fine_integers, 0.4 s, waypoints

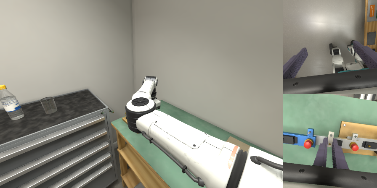R 564 -468 99, 3 1 -100, 100 -2 3, 13. L 409 163 319, 0 0 -100, 0 -100 0, 128. Base. Head -40 25. Camera 141 -59 561, 70 -58 -42, -64 -77 0
56437,-46819,9875,22359,21817,392,1282,40924,16334,31872,31413,23,0,12800,0,0,0,-6958,4373

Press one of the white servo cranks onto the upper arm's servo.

56435,-46852,8272,22358,21819,387,0,40928,16332,31871,31412,24,0,12800,11,1,0,-6952,4373
